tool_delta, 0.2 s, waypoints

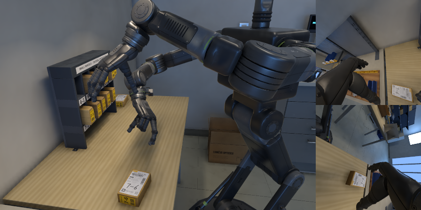R -79 440 726, -36 88 -32, 77 8 -63, 96, tips 15 -13 123, 24 105 124, 6 106 125, -10 40 66, -22 39 60. L -128 209 583, 0 100 0, 94 0 33, 96, tips 15 12 123, 21 -106 124, 4 -106 125, -13 -107 122, -28 -104 102. Base. Camera 1412, -1 40 92, 100 3 0

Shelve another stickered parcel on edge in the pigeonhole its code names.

R496513527481493478500t500500500i500500500m500500500r500500500l500500500 B500500500
